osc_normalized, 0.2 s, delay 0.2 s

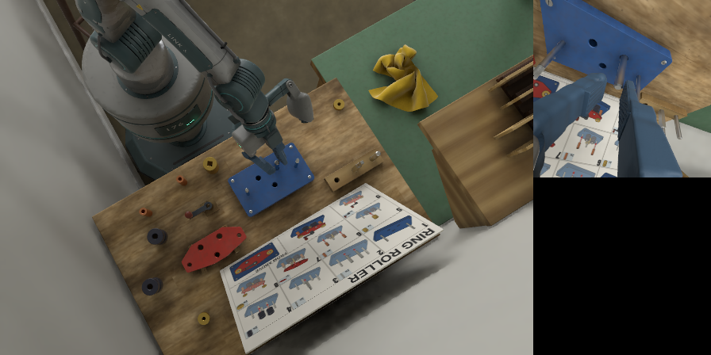R 468 159 91, 47 8 -88, -17 99 0, 22. Camera 633 26 1033, -15 9 -98, 52 85 0

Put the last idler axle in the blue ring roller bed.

[0.119, 0.250, 0.073, -0.018, 0.021, 0.396, 0.41]
